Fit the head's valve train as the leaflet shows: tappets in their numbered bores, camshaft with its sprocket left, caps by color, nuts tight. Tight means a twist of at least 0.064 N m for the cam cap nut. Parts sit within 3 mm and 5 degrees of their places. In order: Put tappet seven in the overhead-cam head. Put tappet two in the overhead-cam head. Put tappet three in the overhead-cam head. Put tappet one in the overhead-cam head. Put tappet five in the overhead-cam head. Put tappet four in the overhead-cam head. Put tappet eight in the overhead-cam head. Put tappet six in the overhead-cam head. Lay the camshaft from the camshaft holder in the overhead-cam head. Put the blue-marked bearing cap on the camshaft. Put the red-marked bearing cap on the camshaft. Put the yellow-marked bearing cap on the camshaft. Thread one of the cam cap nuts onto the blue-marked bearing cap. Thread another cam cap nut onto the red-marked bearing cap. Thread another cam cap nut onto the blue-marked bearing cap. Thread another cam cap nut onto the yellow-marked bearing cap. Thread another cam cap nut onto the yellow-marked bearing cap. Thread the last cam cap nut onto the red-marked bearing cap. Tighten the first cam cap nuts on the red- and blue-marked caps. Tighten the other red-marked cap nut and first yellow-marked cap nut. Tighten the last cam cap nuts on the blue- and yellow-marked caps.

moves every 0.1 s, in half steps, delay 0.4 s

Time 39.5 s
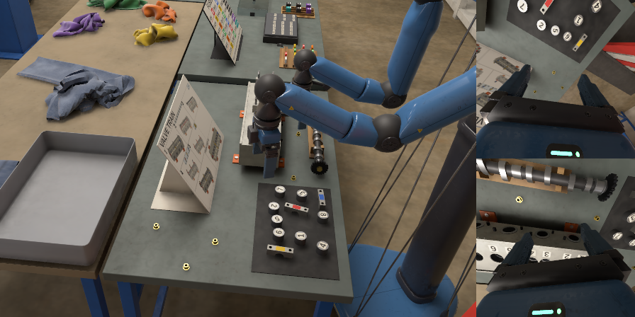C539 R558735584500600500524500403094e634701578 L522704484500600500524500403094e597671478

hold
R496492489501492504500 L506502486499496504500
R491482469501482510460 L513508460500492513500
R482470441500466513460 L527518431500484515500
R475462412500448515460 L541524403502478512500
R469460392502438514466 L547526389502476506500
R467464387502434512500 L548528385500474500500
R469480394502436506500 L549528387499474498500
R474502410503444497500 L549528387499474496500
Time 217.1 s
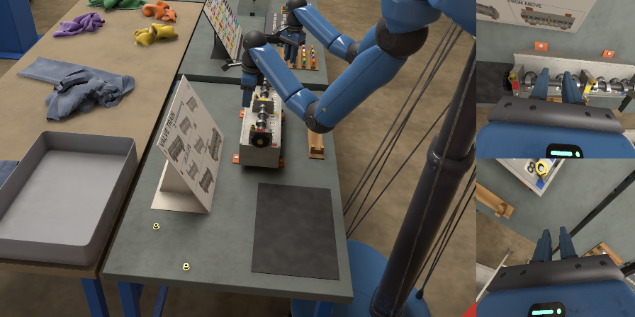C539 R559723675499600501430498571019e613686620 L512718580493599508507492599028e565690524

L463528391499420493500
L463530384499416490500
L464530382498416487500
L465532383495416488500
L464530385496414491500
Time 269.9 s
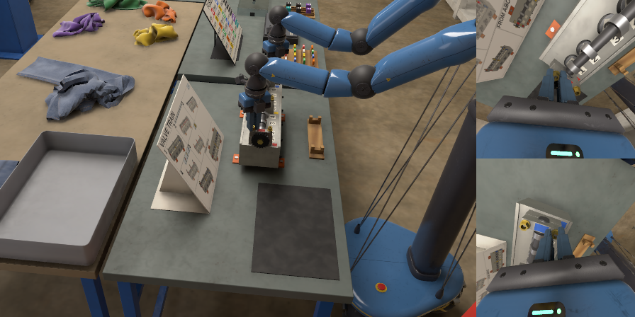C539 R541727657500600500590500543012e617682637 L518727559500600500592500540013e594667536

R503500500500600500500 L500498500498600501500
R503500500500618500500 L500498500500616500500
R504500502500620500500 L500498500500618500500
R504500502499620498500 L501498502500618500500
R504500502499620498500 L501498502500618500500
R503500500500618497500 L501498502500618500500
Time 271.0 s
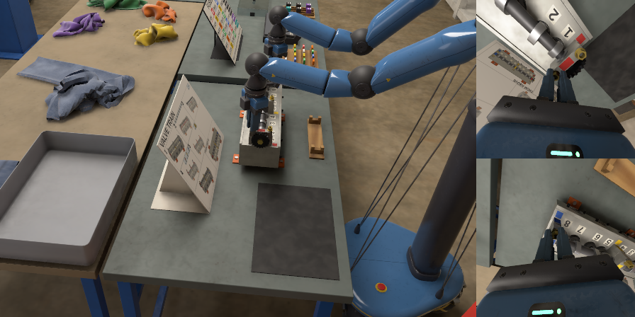C539 R541727657500600500551500414012e617682637 L518727559500600500548500412012e595667536

R502500503500618500500 L502500499499618498500
R502500503500618500500 L502500499500618500500
R502500503502618499500 L502500499500618500500
R502500503502618499500 L502500499500618500500
R502500503500620500500 L502500499500618500500
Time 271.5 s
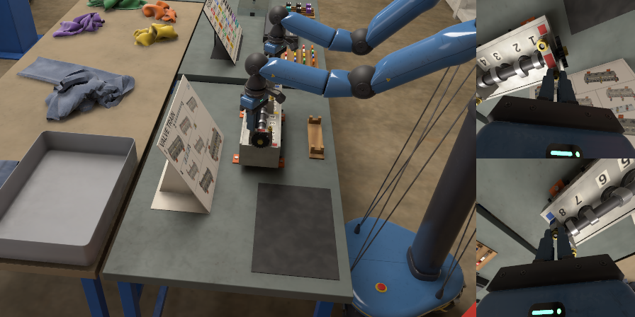C539 R541727657500600500435500424012e617682637 L518727559500600500433500426012e595667536

R504500502500618500500 L502500499498618501500
R504500502502618499500 L502500499498618501500
R504500502502618499500 L500500500500618500500
R504500502500618500500 L500500500500618500500
R504500502500616500500 L500500500500616500500
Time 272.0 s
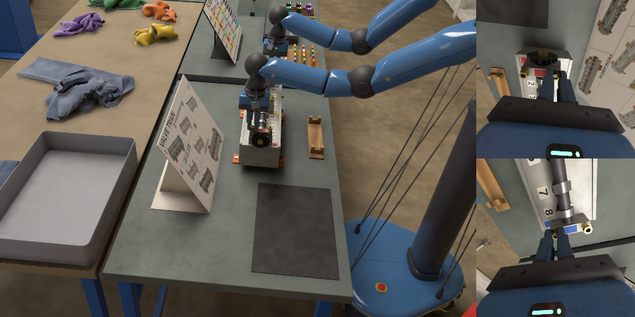C539 R541727657500600500403500526012e617682637 L518727559500600500404500528012e594667536

R504500502500602497500 L500500500500602500500
R504500502500582497514 L500500500501582502515
R504500502500548500507 L500500500501548502507
hold
L500498500500502500500
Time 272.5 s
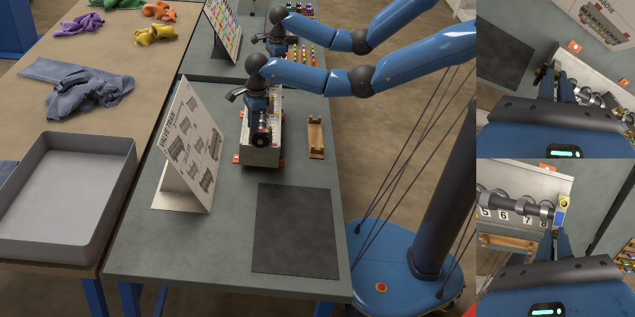C539 R541727657499600500469500595012e618682637 L518727559501600500472500596012e594667536

R500500500502500499500 L500498500
hold
hold
hold
R500498500
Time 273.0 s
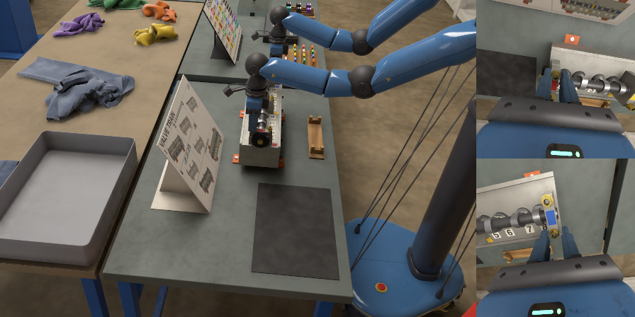C539 R542727658499600500508500600026e618682638 L518727559500600500511500599020e594667536

hold
hold
R500500500500450500500 L500500500500450500500
R500500500500402500500 L500500500500402500500
R502498499500384500500 L500498500500384500500
R502498499499382498500 L502498499500382500500
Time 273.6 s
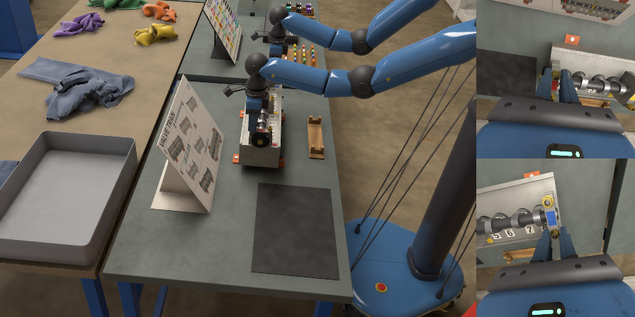C539 R541727657500600500508500600019e617682637 L518727559500600500511500599019e594667536

R500500500499384498500 L502500499500384500500
R500500500500384500500 L500500500500384500500
R500500500498382501500 L500500500500382500500
R500500500500382500500 L501498502500382500500
R501498502500384500500 L503498500500384500500
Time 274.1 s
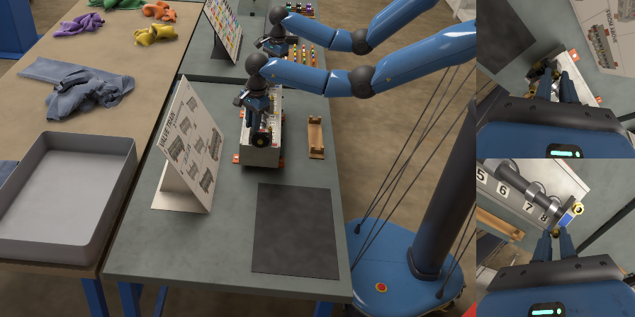C539 R541727657501600500425500567019e617682637 L518727559500600500427500569019e595667536

R502498499500382500500 L502500499500384500500
R502498499500382500500 L500500500500382500500
R500500500500384500500 L500498500500382500500
R500500500500384500500 L500498500500382500500
R500500500500382500500 L500500500502384499500
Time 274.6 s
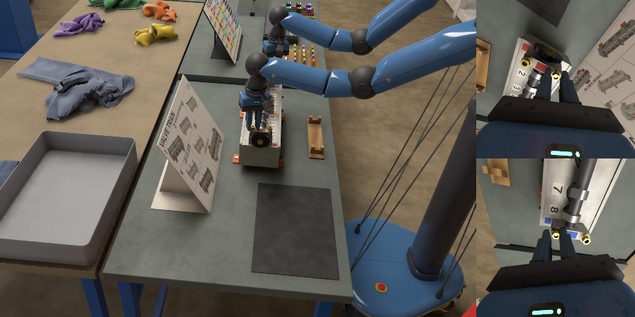C539 R541727658500600500407500463019e617682637 L518727559500600500406500465019e595667536

R500500500500382500500 L500500500502384499500
R500498500500382500500 L502500499500382500500
R502498499500382500500 L500498500500382500500
R503498500500388500500 L500498500500388500500
R501500502500414500500 L500500500500412500500
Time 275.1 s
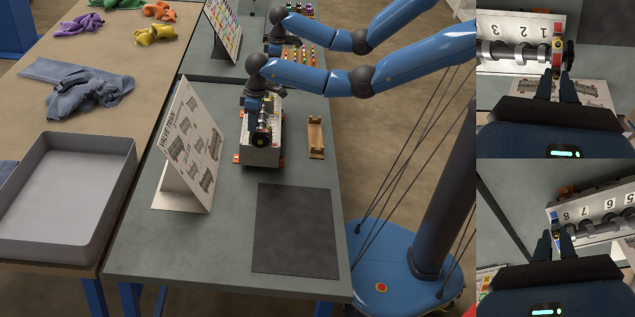C539 R541728657500600500493500400019e618682637 L518727559500600500489500401019e594667536

R500500500500442500488 L503500500500442500488
R500500500500470500500 L500500500500472500500
L500500500500492500500
hold
hold
